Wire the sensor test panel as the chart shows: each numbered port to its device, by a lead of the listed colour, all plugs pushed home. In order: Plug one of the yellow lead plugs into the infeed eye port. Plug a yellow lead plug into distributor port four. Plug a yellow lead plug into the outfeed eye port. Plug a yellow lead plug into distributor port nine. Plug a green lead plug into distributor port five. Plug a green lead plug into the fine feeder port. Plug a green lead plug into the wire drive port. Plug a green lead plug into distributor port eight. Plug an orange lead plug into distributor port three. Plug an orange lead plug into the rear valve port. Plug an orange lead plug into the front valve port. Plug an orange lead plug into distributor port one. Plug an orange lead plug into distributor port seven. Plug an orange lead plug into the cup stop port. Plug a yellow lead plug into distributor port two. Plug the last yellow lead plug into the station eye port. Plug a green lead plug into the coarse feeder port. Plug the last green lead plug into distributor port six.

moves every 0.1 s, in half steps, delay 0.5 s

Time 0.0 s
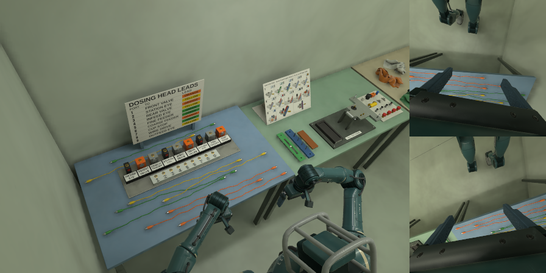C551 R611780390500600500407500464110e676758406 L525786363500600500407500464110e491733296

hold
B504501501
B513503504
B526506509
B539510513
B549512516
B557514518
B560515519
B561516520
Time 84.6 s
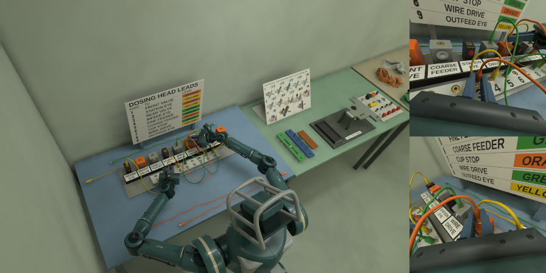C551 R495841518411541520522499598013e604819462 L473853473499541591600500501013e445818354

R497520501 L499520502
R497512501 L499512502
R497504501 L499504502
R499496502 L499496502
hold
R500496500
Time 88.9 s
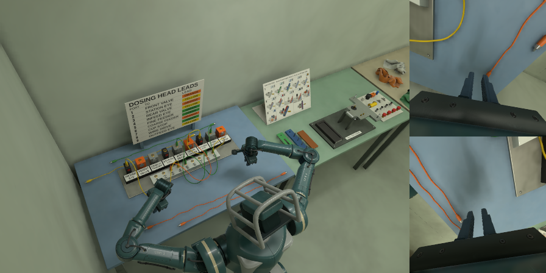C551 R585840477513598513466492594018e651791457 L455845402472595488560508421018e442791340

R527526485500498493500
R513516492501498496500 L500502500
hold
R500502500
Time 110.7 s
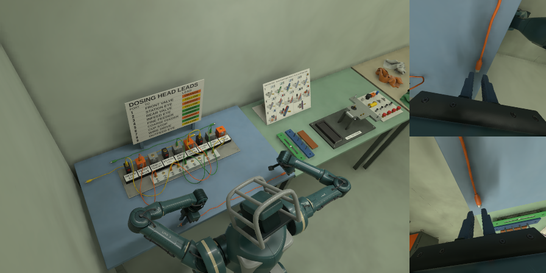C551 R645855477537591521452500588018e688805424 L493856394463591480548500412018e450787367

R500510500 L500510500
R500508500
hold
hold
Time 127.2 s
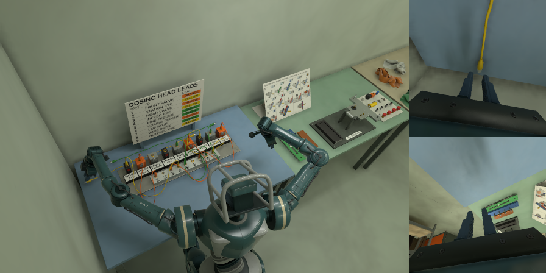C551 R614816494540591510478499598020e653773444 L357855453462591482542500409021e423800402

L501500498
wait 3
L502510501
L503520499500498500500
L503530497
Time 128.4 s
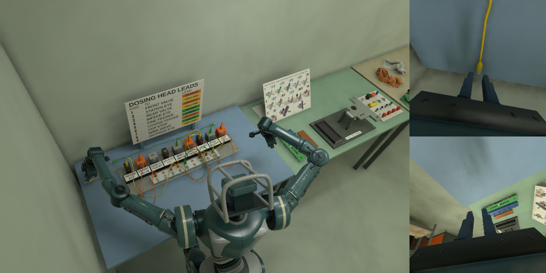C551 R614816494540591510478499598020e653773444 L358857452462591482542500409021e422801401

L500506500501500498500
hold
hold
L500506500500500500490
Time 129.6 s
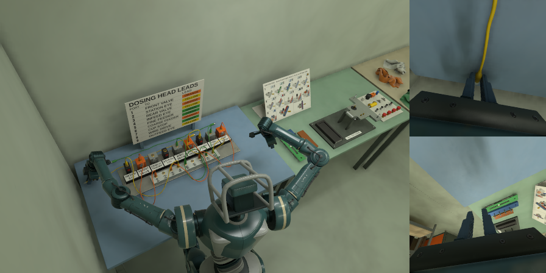C551 R615816493540591510478499598020e653773444 L358864452462591482543500410014e422804401

hold
L499500502
L499492502
L499480502
L500456500
L501438498
L499440497
L498452499
L500474500
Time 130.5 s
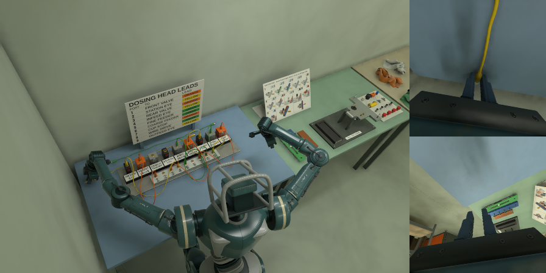C551 R614816494540591510478499598020e653773444 L358864452462591482543500410013e422804401

hold
hold
hold
hold
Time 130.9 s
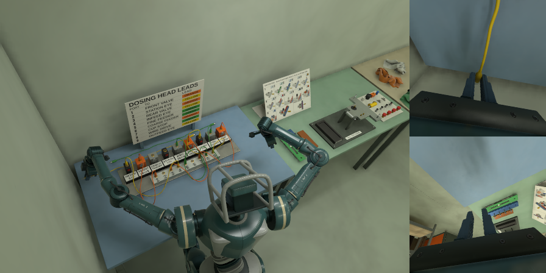C551 R614816494540591510478499598020e653773444 L358853452462591482543500410013e422799400

L500482500506500502500
L498458499511500506500
L496424494520498511500
L496400494529498514500
L494382492534498517500
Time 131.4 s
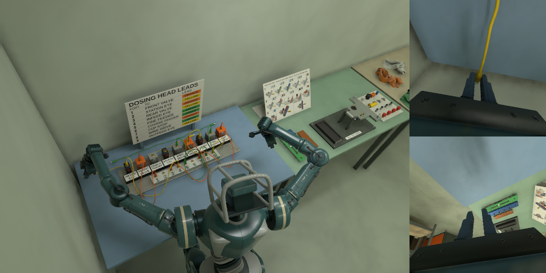C551 R614816494540591510478499598020e653773444 L358849452462591482543500410013e422798400

L494376494534498517500
L494376494534498517500e494480448
L494376494534500517500e496482455
L494376494534500519500e499486464
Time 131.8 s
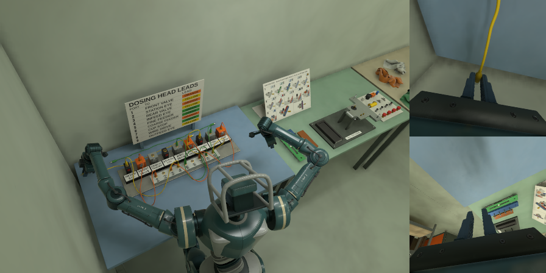C551 R614816494540591510478499598020e653773444 L358841452458590489543509410013e420795394

L491374495536498520500
L491374495536498518500
L492374493534498517500
L494374494534498517500
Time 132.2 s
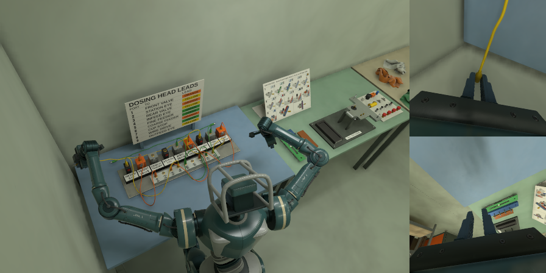C551 R614816494540591510478499598020e653773444 L356815451447584511541537417013e417790379

L494374494536498518500
L492372493536498520500
L492374493536498520500
L493374496536498518500
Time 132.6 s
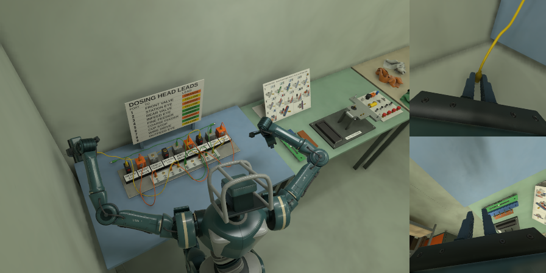C551 R614816494540591510478499598020e653773444 L355788450436570532535563430013e417787373

L494376494534498517500e511466506
L496384492532498519500e511466504
L499396491531498516500
L499414491529498514500
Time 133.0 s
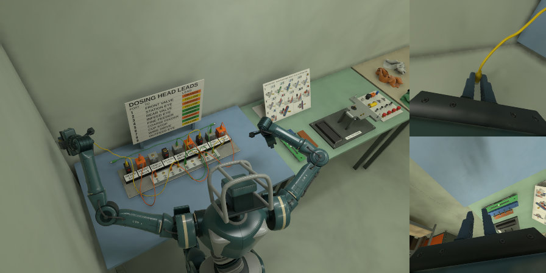C551 R614816494540591510478499598020e653773444 L353761448428551547526582450013e418783373

L502424492525500514500
L505436485521500513500
L511444478518498510500
L522462465515498507500
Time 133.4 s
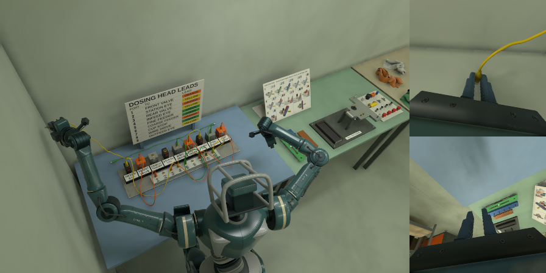C551 R614815494540591510478499598020e653773444 L352735447422528556515595472013e420776374

L533478456509500505500
L542490446
L551496445500502500500
L562500453500504500500
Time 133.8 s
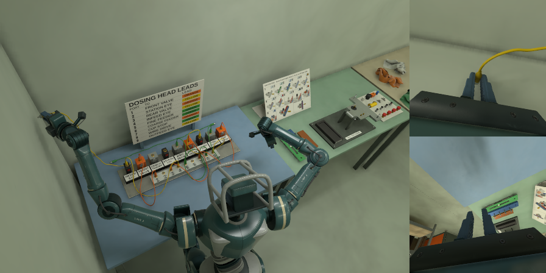C551 R614816494540591510478499598020e653773444 L352718445420510559505599490013e421773375

L571502462500506500500
L576500468498508499500
L572500473498510499500
L557500480
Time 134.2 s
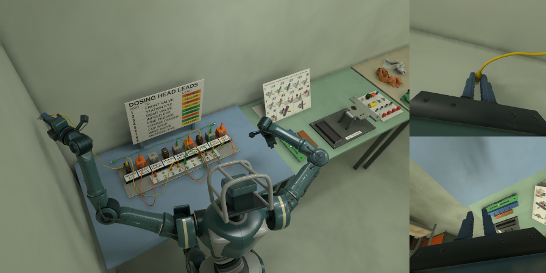C551 R614816494540591510478499598020e653773444 L359712436420503559502600497013e420776370

L538502487499504497500
L518502495
L504500499500502500500
hold
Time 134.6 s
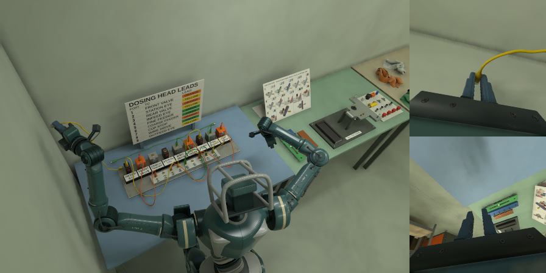C551 R614816494540591510478499598020e653773444 L373712427422503562501600497013e418780364

hold
L500500500
B499499501
B493497505
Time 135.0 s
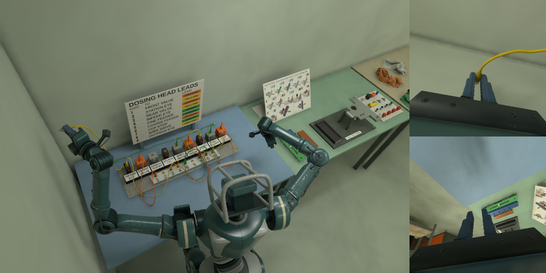C551 R614816494540591510478499598020e653773444 L382712424424503565502600497013e418781363

B482491515
B468483527
B457477535
B453474538
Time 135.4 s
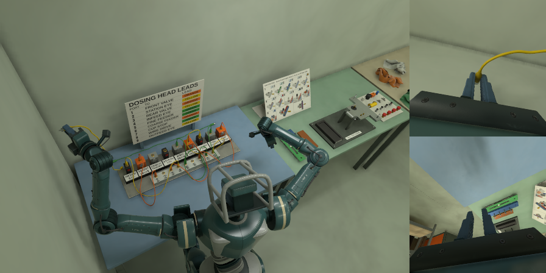C551 R614816494540591510478499598020e653773444 L382712424425503566502600497013e418781363

B456476536
B465481530
B478488519
B492495507
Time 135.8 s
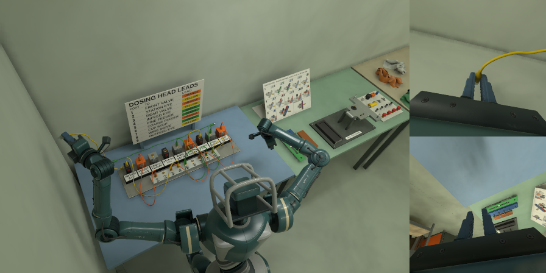C551 R614816490540591511474500597020e655773442 L384713412422503562502600497013e423781351

hold
hold
hold
hold
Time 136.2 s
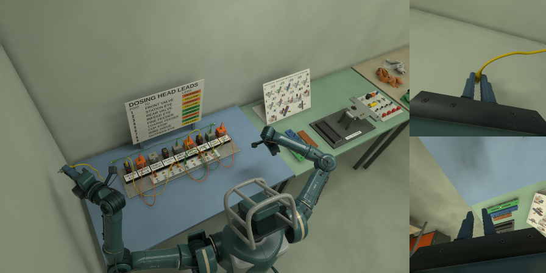C551 R615815480538591516464499593020e660773437 L396712377416503554502600498013e440781322

hold
hold
hold
hold
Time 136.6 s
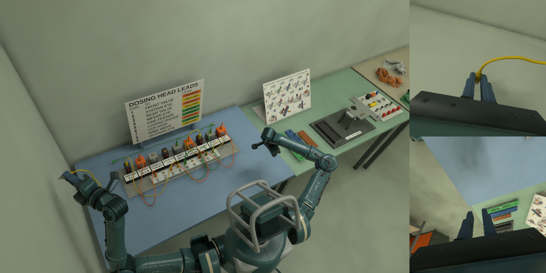C551 R615816480538591516463499593020e661773436 L396712374415503553502600497013e442781319

hold
hold
hold
hold
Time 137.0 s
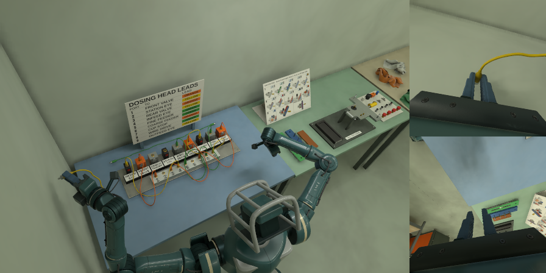C551 R615816479538591516463499593020e661773436 L397712374415503553502600497013e442781319

hold
hold
hold
hold
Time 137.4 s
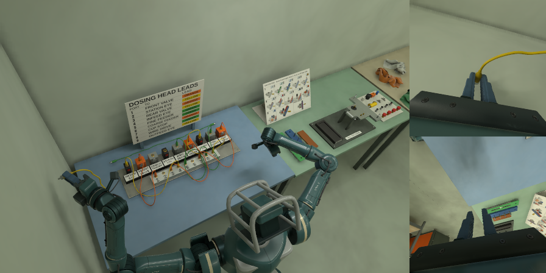C551 R615816479538591516463499593020e661773436 L397712374415503553502600497013e442781319

hold
hold
hold
hold
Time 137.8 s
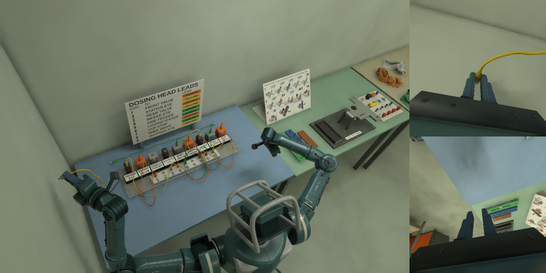C551 R615816479538591516463499593020e661773436 L397712374415503553502600497013e442781319

hold
hold
hold
hold
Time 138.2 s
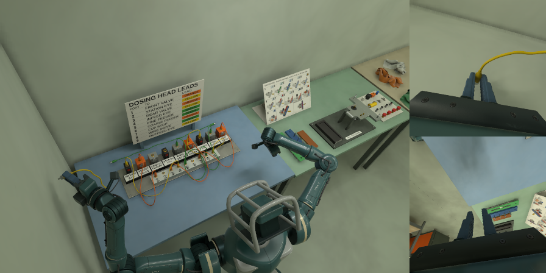C551 R615816479538591516463499593020e661773436 L397712374415503553502600497013e442781319

hold
hold
hold
L502500501
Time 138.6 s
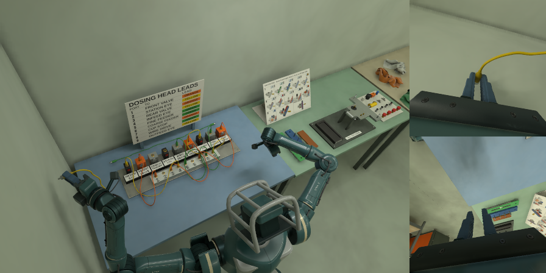C551 R615816479538591516463499593020e661773436 L397712374415503553502600497013e442781319

L514502507501500498500
L533502519501502494500
L559502534503504490500
L582504546505504487500
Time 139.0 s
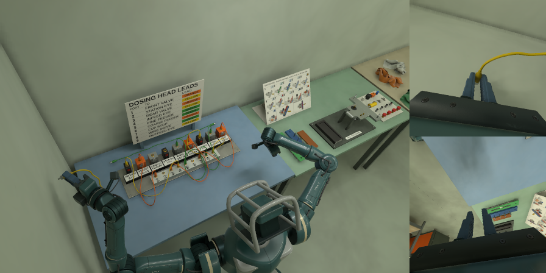C551 R615816479538591516463499593020e661773436 L397712374415503553502600497013e442781319

L594506553505504482500
L600508555506506480500
L601514556506506480500e515458528
L596524554506506479500
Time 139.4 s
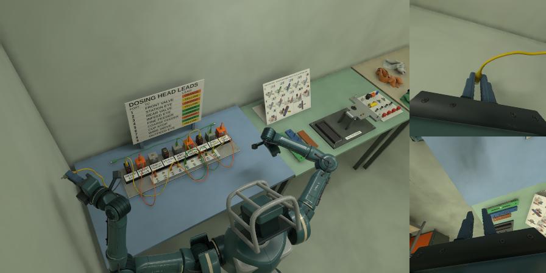C551 R615816479538591516463499593020e661773436 L400712375415504553504600498013e442780320

L588546547506508474500
L580572545508510471500
L569592540510510467500
L565606535512510463500
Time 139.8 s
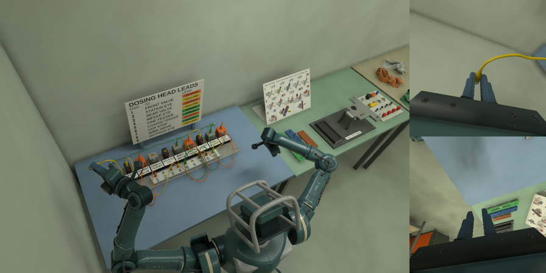C551 R615816479538591516463499593020e661773436 L419714386418512556516599502013e444773326

L567612536510512463500
L567612536510512463500e487530495
L567610536510510463500e488528492
L565612535510510463500
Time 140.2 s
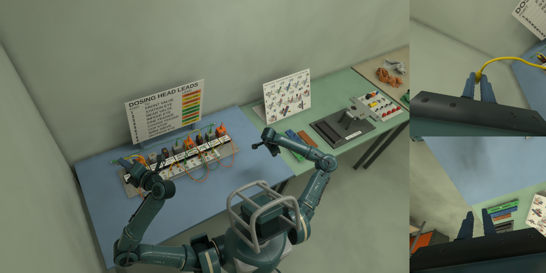C551 R615816479538591516463499593020e661773436 L439723397424523561533594506013e445769330

L565612535510512463500
L566612538511512461500
L562610541511510461500
L555610546510510463500
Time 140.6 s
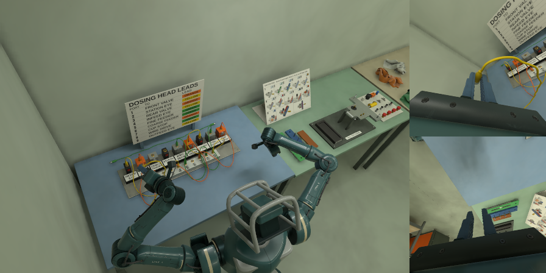C551 R615816479538591516463499593020e661773436 L453746404437535569557582510013e442776331

L537608550511510465500
L518604552510510467500
L501600550509510469500e497544471
L493598548510510471500
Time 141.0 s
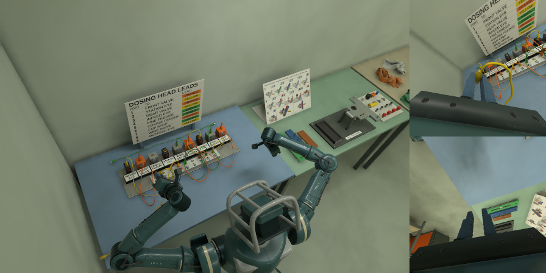C551 R615816479538591516463499593020e661773436 L467770412453544577577562511013e440783330

L492598541511508474500
L495600536508508475500
L496596534508508475500
L493594537508506475500
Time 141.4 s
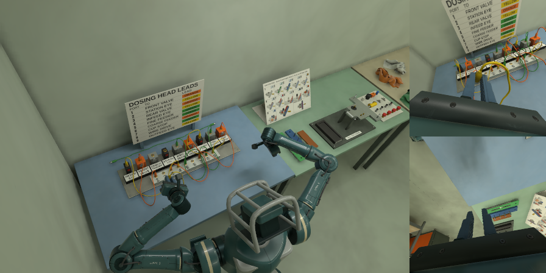C551 R615816479538591516463499593020e661773436 L476794422471548583591540509013e438791329

L490590542508506479500
L487580547505504485500
L484568553505502491500
L483556556503502495500e495510549
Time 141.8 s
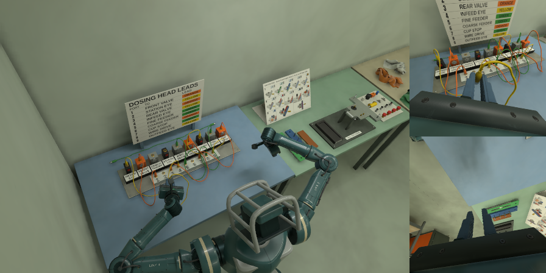C551 R615816479538591516463499593020e661773436 L475815431486547587598520505013e438800323

L482546554502502496500e498508548
L482538549e499512542
L487530534501500498500e500508531
L493518523e501506521
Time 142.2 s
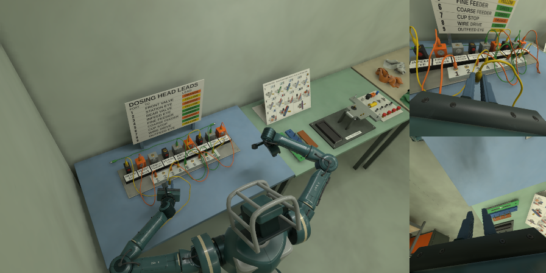C551 R615816479538591516463499593020e661773436 L474834439497544590600504502013e438804325

L496506512
hold
L500500500
L500500500
